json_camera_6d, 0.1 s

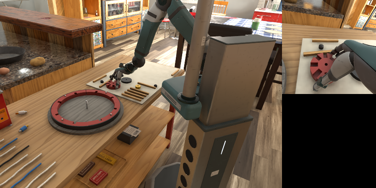R -171 -68 1298, -47 85 24, -44 -46 77, 68, tips 15 -10 124, 15 102 125, 6 44 74. Base. Camera 617, 5 -87 -49
{"arm": {"position": [-0.171, -0.068, 1.298], "rotation": [-0.768, -0.258, -0.586, -0.436, -0.459, 0.774], "gripper": 0.068, "thumb": [0.015, -0.010, 0.124], "index": [0.015, 0.102, 0.125], "middle": [0.006, 0.044, 0.074]}, "base": [0.000, 0.000, 0.000]}

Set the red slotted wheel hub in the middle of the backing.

{"arm": {"position": [-0.172, -0.066, 1.300], "rotation": [-0.766, -0.259, -0.588, -0.438, -0.459, 0.773], "gripper": 0.068, "thumb": [0.016, -0.010, 0.124], "index": [0.015, 0.103, 0.125], "middle": [0.006, 0.044, 0.074]}, "base": [0.000, 0.000, -0.001]}
